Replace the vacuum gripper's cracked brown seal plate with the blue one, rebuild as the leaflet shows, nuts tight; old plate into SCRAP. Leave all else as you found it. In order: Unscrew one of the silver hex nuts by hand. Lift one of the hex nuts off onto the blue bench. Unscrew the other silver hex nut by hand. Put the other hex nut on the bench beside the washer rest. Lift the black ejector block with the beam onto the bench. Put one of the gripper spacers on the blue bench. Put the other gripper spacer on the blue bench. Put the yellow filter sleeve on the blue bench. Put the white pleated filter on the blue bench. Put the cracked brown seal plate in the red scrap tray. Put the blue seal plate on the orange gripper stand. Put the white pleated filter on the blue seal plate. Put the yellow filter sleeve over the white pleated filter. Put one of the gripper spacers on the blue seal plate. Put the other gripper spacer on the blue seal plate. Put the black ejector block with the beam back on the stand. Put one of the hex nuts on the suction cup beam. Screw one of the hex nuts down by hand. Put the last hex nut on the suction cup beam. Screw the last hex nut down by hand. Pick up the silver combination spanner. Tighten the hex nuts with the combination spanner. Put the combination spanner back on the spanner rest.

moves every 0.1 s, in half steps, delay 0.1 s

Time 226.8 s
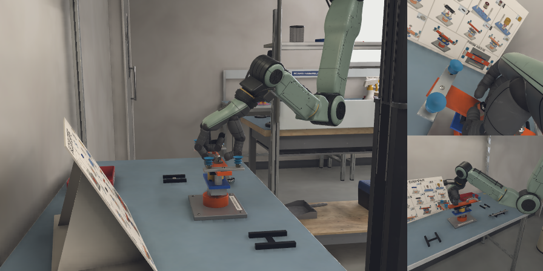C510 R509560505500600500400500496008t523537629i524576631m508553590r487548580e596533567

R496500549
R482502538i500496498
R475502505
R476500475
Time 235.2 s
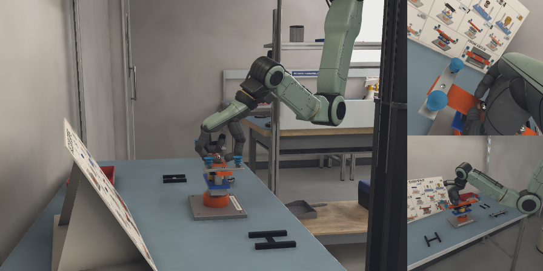C510 R510561505500600500400500496009t522537629i524576631m508553590r487548580e596534567

R494500550i500499499
R482502538i500495498
R476502507
R477500476i500499500
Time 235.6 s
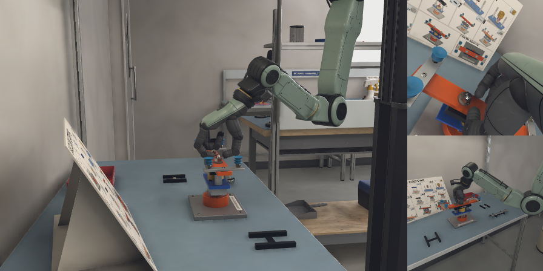C510 R508561513500600500400500496008t523537628i523576631m508553590r487548580e599535571

R491500457
R506500450i500501500
R516500468
R524502493
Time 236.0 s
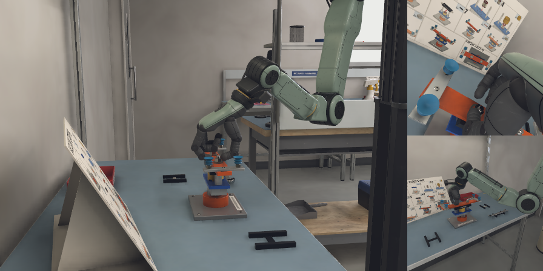C510 R507561504500600500400500496009t522536629i524576631m508553590r487548580e595533567

R522500522
R513498543
R496500549
R482502538i500495498
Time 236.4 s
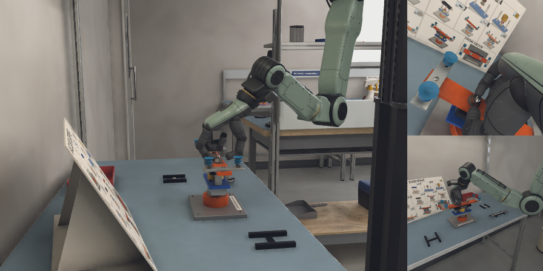C510 R510561509500600500400500496010t522537628i523580631m508553590r487548580e598534570

R476500507
R475500477i500499500
R488500456
R506500450
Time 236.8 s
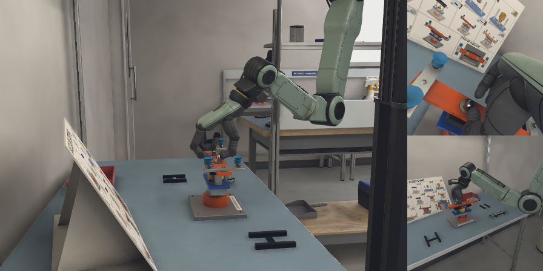C510 R506561510500600500400500496011t520534629i524576630m508553590r487548580e596534569

R518500467
R526502492
R521500525
R512498544
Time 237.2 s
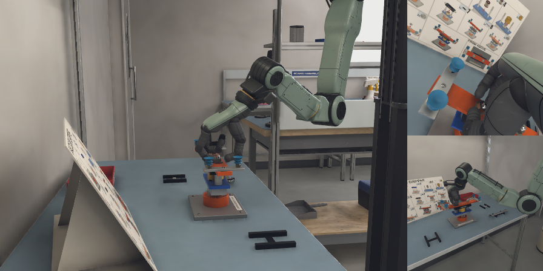C510 R510561505500600500400500496009t522537629i523576630m508553590r487548580e596534567

R496500549
R483502539
R476502507i500497499
R477500476i500499500
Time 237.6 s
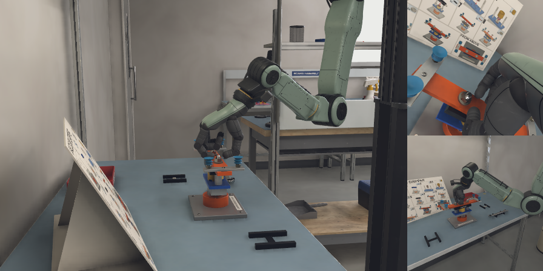C510 R508561513500600500400500496009t522537628i523576631m508553590r487548580e599535571

R488500456
R504500451i500501500
R517498465
R525502491
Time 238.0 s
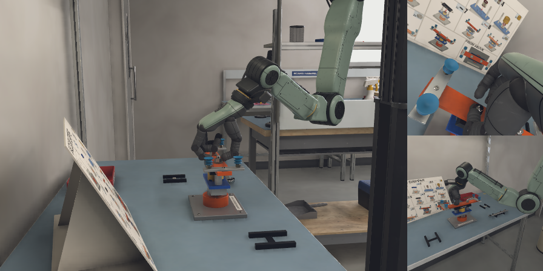C510 R507561505500600500400500496009t522536629i524576631m508553590r487548580e595533567

R520502523
R512498544
R495498551
R484502553
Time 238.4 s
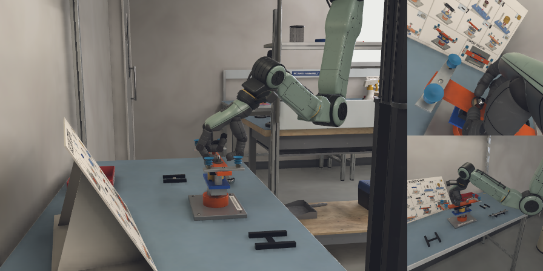C510 R510561508499600500400499495011t523537628i524580632m508553590r487548580e598534569

R487500530i500496499
Ri500499500
hold
hold
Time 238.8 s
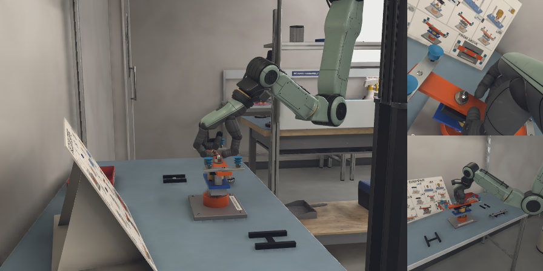C510 R508561514500600500400500496008t523537628i524576630m508553590r487548580e599535572

hold
hold
R500498504
hold
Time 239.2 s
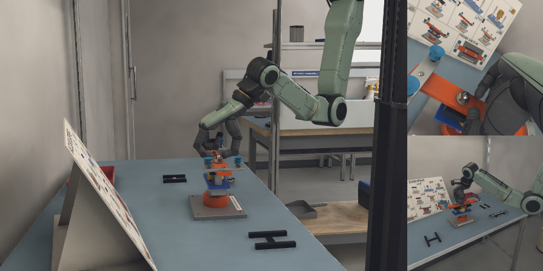C510 R508561514500600500400500496008t523537628i524576631m508553590r487548580e599535572

R500500500
hold
hold
Rt500499501i500501502
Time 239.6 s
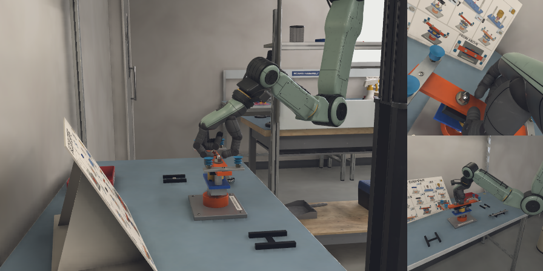C510 R508561514500600500400500496008t523537628i524576631m508553590r487548580e599535572

Rt500493509i499510511m499500510
R500500500t500479518i500528519m498513536
Rt498461518i503541515m499547555
Rt498462510i505537505m501563545
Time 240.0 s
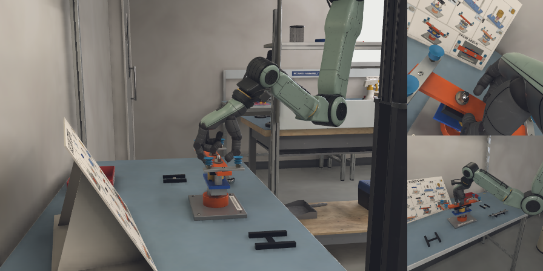C510 R508561514500600500400500496035t523523643i523597648m507557615r487548580e599535572

Rt498472501i507519499m502556522
Rt499487498i505507499m502537506
Rt499495499m500515500
hold
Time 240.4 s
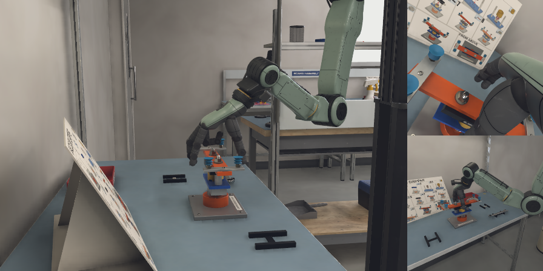C510 R508561514500600500400500496115t520488648i530625649m508623650r487548580e599535572

hold
hold
hold
R500490500
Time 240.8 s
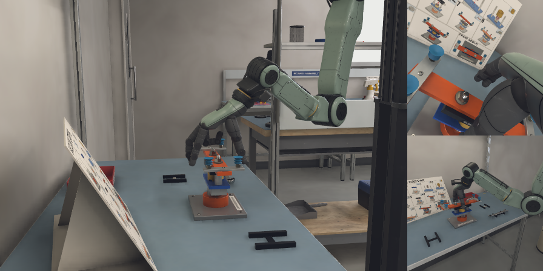C510 R508561514500600500400500496115t520487648i530625649m508626649r487548580e599535572

R500478500t500501500i500495501m500497500
R501458502t500505501i500492501m500494500
R500440504t500508501i500490500m500491500
R500432516t500510501i500490500m500490501
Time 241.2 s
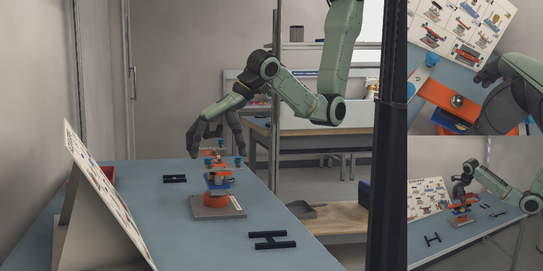C510 R508554514500600500400500496110t520490648i530618650m508622649r487548580e598534571

R502434531t500510500i500490500m500489500
R508454553502498499500t500510500i500490500m500489500
R510474573t500510500i500489500m500489500
R511498591t500511500i500489500m500489500
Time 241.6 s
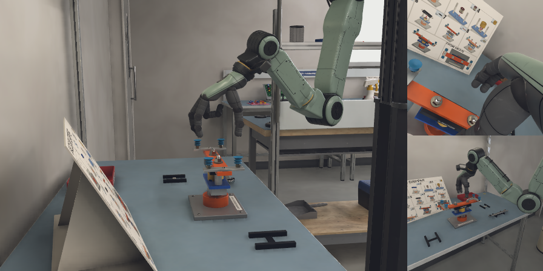C510 R509542523500600500400500495084t520503649i530605650m508608650r487548580e595534570

R513514599500498500500t500511500i500489500m500489500
R513522603t500510500i500489500m500489500
R513524603500498500500t500510500i500489500m501489500
R512524601t500510500i500489500m501489500
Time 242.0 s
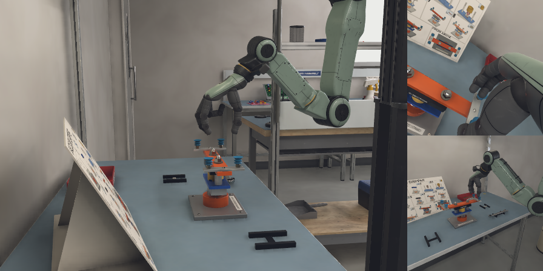C510 R511545545500600499400500494057t520516649i530591650m508594650r487548580e604536580

R512524601503498501500t500509500i500495500m500489500
R512524601t500510500i500495500m500495500
R515524602t500504500i500497500m500495500
R514526600501498502500t500502499i500496499m500498499r500500499
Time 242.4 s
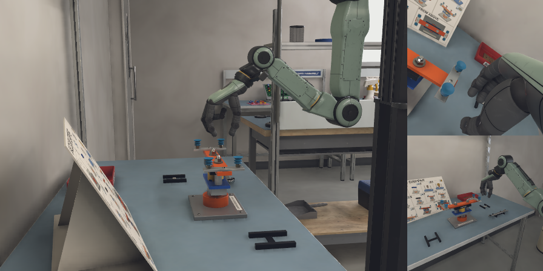C510 R514550568499600500400499492035t520528649i530582650m508583650r487548580e616537586

R511530595t500501500i500499500m500499500r500501500
R510544589t499500500r500500501
R510562577t500504499i500499500m500498500r500500499
R508578558t500501500i500499500m500499500r500499500
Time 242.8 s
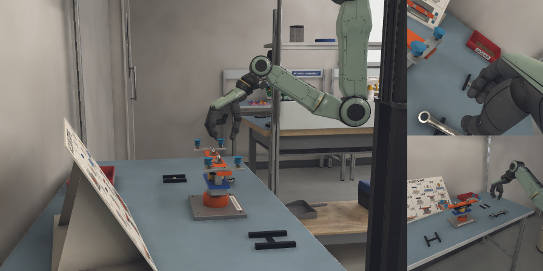C510 R516558588499600499400499491033t519529649i530581650m508581650r487549580e623537585

R506588538503500501500t500501500
R502584520t500505500i500498500m500499500r500500499
R501574506t500502500i500501500m500500501r500501500
R500554500
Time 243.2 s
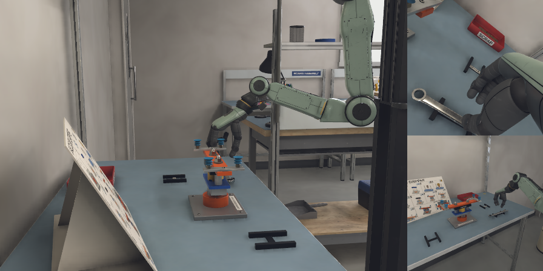C510 R517576596499600500400499491027t520533648i530579650m508580650r487548579e629536582

R499532498m500501500r500500501
R501514497t500499500
hold
hold
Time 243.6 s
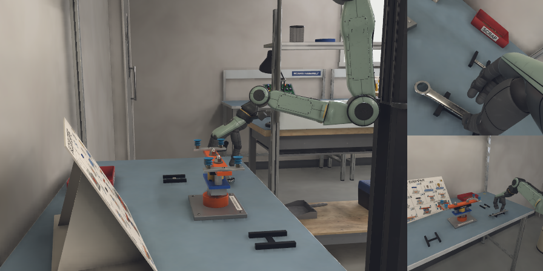C510 R517583595499600500400499491029t520533648i530580650m508580650r487548580e630536582

hold
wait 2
R498502497
hold
R499500498
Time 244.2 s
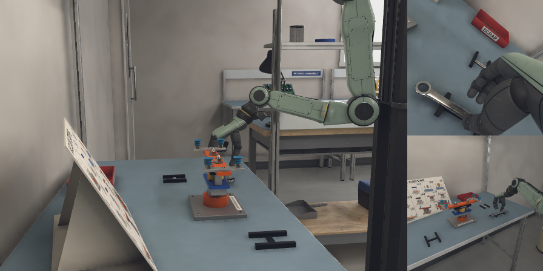C510 R517583595499600500400499491029t520532648i530581650m508580650r487548580e631536582

hold
hold
R502508499500496500500
R503518498
R503530498500496500500
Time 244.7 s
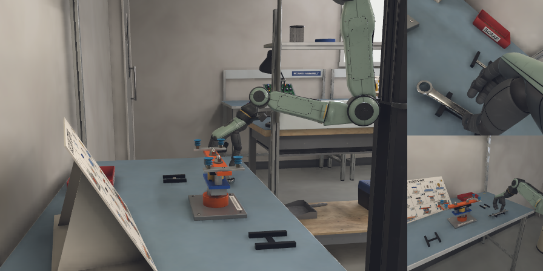C510 R517584595499600500401499489029t520532648i530581650m508580650r487548580e631536582

R503538498
R502532499
R500520500
R500508500
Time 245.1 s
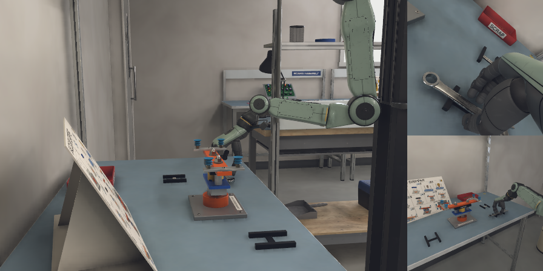C510 R518591594499600500401499488029t520532648i530581650m508581650r487548580e631536582

R500502500
R500500500
Rt500503500i500497500m500497500
Rt500504500i500496500m500495500
Ri500495500m500495500
Rt500503500i500495500m500495500
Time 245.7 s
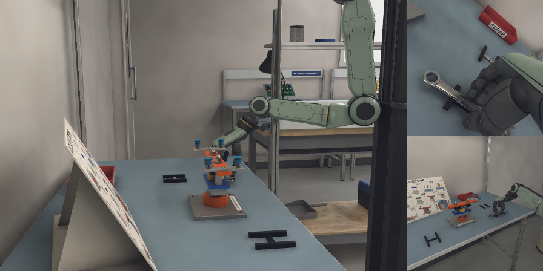C510 R518592594499600500401499488024t520534648i530578650m508578650r487548580e631536582

Rt500503500i500495500m500495500
Rt500503500i500495500m500495500
Rt500503500i500495500m500495500
Rt499500500i500499500m500499500
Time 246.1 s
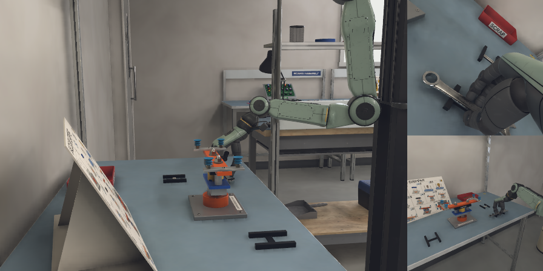C510 R518592594498600500401499488016t520538649i530572650m508572650r487548580e631536582

Rt501508498i500497499m499496498r500500498
Rt502517495i499493497m499493496r500500496
Rt502523492i498490496m499490495
Rr500500496
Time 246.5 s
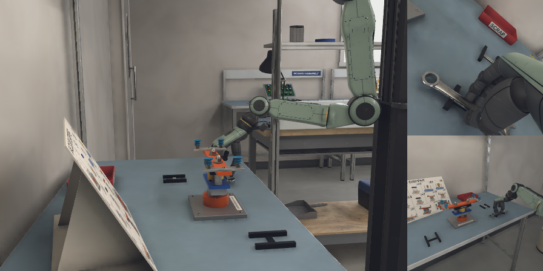C510 R518592594499600500401499488013t520539648i531571650m508571650r487549577e631536582

Ri498489496m500489495r500500497
Rt502521493r500500497
Rr500501497
Rr500501497
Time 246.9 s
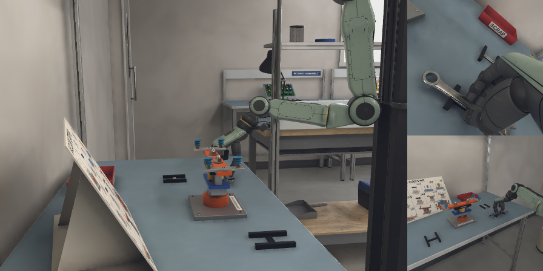C510 R518592594499600500401499488012t520540648i530571650m509571650r487549573e631536582

hold
R500496500r500501497
R500488500
R500476500
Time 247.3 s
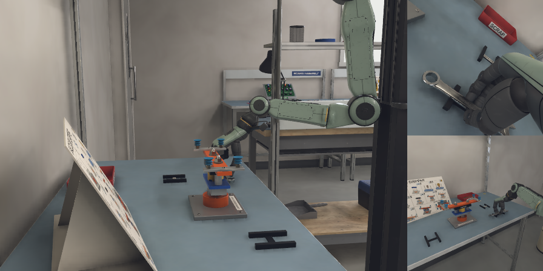C510 R518591594498600500401499488012t520539648i530571650m509571650r487550569e631536582

R500462500r500502498
R501446497
R501432495499496498500
R504424486499490498500
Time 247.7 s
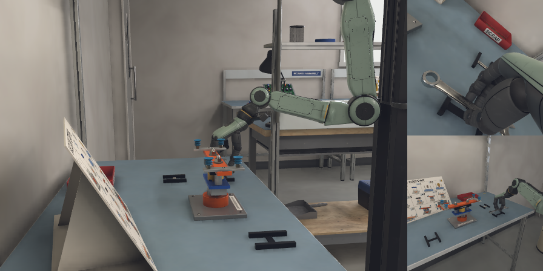C510 R518581594498600500401498488012t520539648i530571650m509571650r486552567e631536582

R506422474500486500500
R509428460500478500500
R514436448500470500500
R514448441499466498500
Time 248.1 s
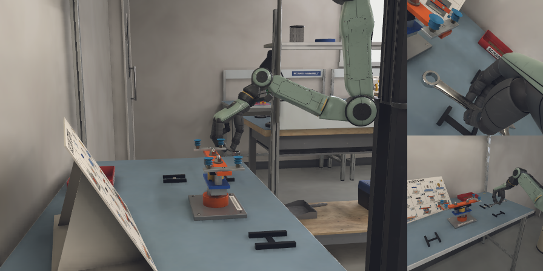C510 R520565587498600500403498474012t520539648i530571650m509571650r486552567e629536583

R515462438497464499500
R516468435497464499500
R516470435497464499500
R516472435497464499500
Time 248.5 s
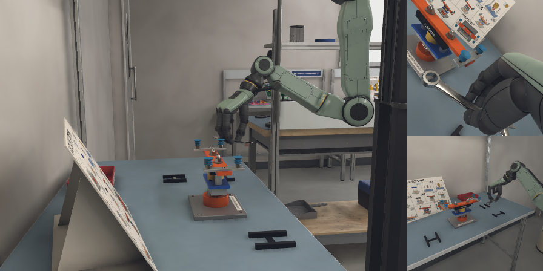C510 R523557574498600499413498450012t520539648i530571650m509571650r486552567e626536584

R516474435497464499500
R516474435500464500500
R516472435500462500500
R516472435497462499500
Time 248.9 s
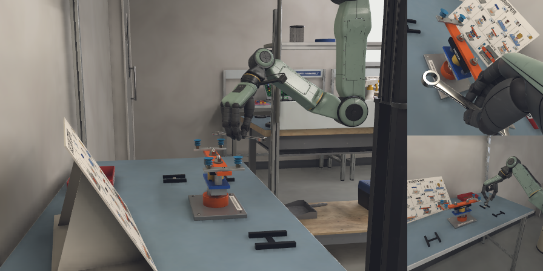C510 R527551560498600499430498428012t520539648i530571650m509571650r486552567e621537586

R514472436497464499500
R516472435497464499500
R515472434497464499500
R514474436497464499500
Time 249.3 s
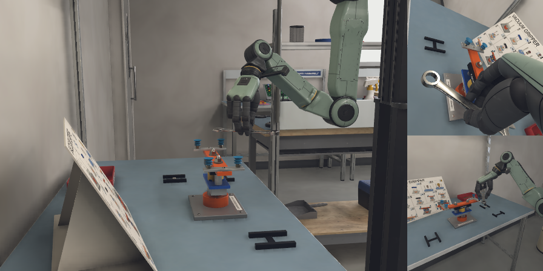C510 R531545545498600498452498412012t520539648i530571650m509571650r486552567e613537586

R516474435497464499500
R516472435497464499500
R516472435497464499500
R516478435498464501500
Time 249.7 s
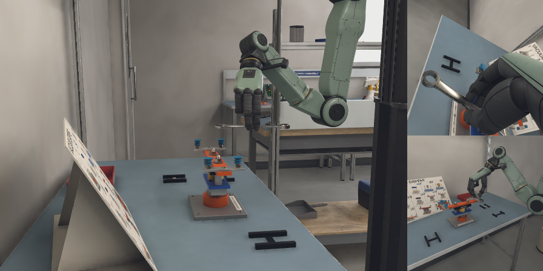C510 R535539531499600497478497403012t520539648i530571650m509571650r486552567e603536583

R516488435498464501500
R513502439499466498500
R512522449499472498500
R510542462497478499500
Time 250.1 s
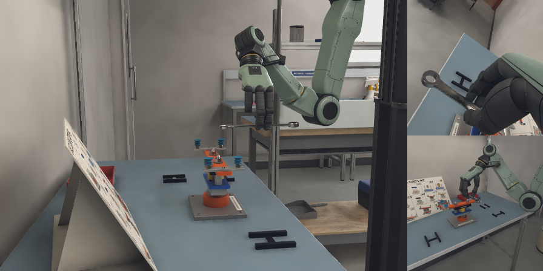C510 R538538518500600497503497400012t520540648i530571650m509571650r486552567e594535577

R507558475497486499500
R505562488498492501500
R502560496
R500548500
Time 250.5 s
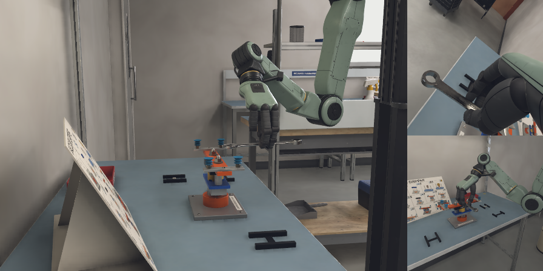C510 R539550513500600497513497401012t520539648i530571650m509571650r486552567e597535577

R498532501
R500516500
hold
hold
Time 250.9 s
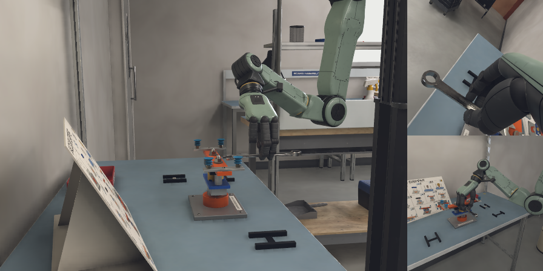C510 R539557513500600496513496401012t520539648i530571650m509571650r486552567e601536579

hold
hold
R494500497500502500500
R490502494
R489502493501502502500
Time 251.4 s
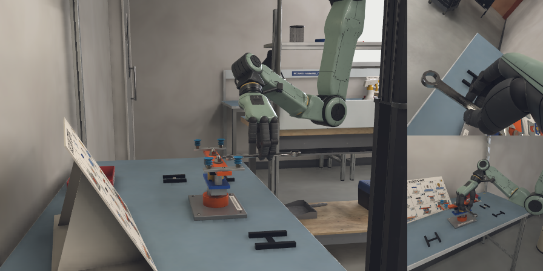C510 R538557513500600496512496401012t520539648i530571650m509571650r486552567e601536579

R490502494
R490500499
R492500502
R496500500
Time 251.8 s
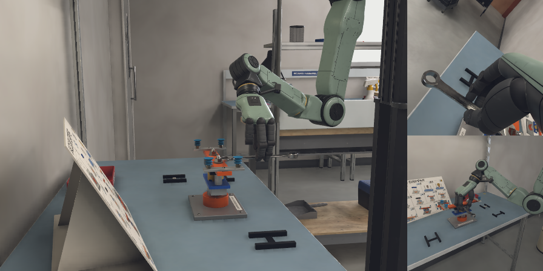C510 R536557512499600497512497401012t520539648i530571650m509571650r486552567e599535578

R497500495
R495498496
R494498501
R494500501
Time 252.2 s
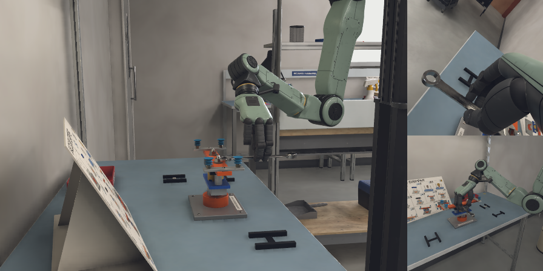C510 R535557511499600497512497401012t520539648i530571650m509570650r486552567e598535577

R494500497
R493498495
R494498497
R495498499t502522493i499490497
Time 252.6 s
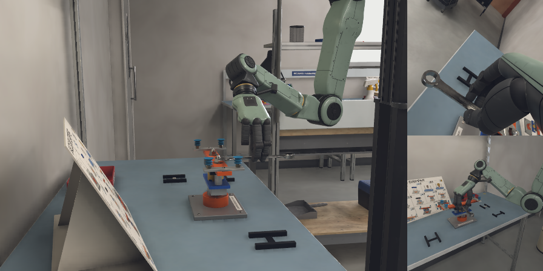C510 R534557511499600497512497401012t520539648i530571650m509570650r486552567e597535577

hold
hold
hold
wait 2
R497500499
